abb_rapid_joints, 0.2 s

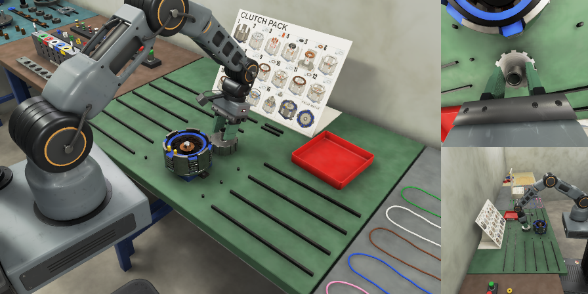R joints -5 51 87 1 63 4, 512 43 59, -35 -2 -94, -1 100 -1, 40. Torso joints 577. Base. Camera -60 -631 703, 50 60 -62, 77 -64 -1
MoveAbsJ [-5.1,51.1,86.6,0.9,62.8,3.9], vmax, fine, tool0;
g_MoveTo 39.6;
Set_torso [577.1];
Set_base [0.0,0.0,0.0];

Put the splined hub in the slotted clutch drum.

MoveAbsJ [-5.1,45.9,95.2,1.0,49.5,5.3], vmax, fine, tool0;
